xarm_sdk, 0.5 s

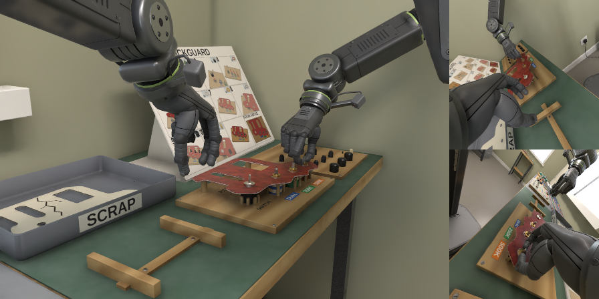R 464 -125 30, -1 5 -100, -24 97 5, 3, tips 14 28 90, 15 50 91, 5 36 59, -8 34 53, -18 33 48. L 383 178 108, 0 0 -100, -38 92 0, 40, tips 13 -13 104, 20 -66 105, 6 -65 105, -8 -34 56, -18 -33 50. Base. Camera -68 461 273, 78 -57 -26, -59 -81 1
right.set_servo_cartesian([463.6, -124.6, 30.1, 177.0, 0.3, -166.1])
right.set_gripper_position(34)
right.move_thumb(14.5, 27.5, 89.8)
right.move_index(15.5, 50.2, 91.1)
right.move_middle(5.2, 36.5, 59.2)
right.move_ring(-8.0, 34.0, 53.0)
right.move_little(-17.9, 33.0, 47.7)
left.set_servo_cartesian([383.1, 177.5, 108.2, 179.9, -0.2, -157.6])
left.set_gripper_position(420)
left.move_thumb(12.8, -13.1, 104.3)
left.move_index(19.6, -65.7, 105.2)
left.move_middle(5.5, -65.3, 104.9)
left.move_ring(-7.9, -33.8, 55.6)
left.move_little(-17.7, -32.6, 50.0)
base.move(0.0, 0.0, 0.0)

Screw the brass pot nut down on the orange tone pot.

right.set_servo_cartesian([462.5, -123.8, 30.6, 176.2, 0.2, -159.8])
right.set_gripper_position(76)
right.move_thumb(14.3, 25.0, 90.1)
right.move_index(15.4, 52.6, 91.2)
right.move_middle(5.2, 36.4, 60.2)
right.move_ring(-8.1, 34.0, 53.9)
right.move_little(-18.0, 33.0, 48.6)
left.set_servo_cartesian([383.2, 177.6, 108.1, 179.9, -0.2, -157.6])
left.set_gripper_position(415)
left.move_thumb(13.0, -12.8, 104.3)
left.move_index(19.6, -65.1, 105.2)
left.move_middle(5.0, -66.1, 104.9)
left.move_ring(-8.7, -33.9, 55.8)
left.move_little(-17.5, -32.6, 50.1)
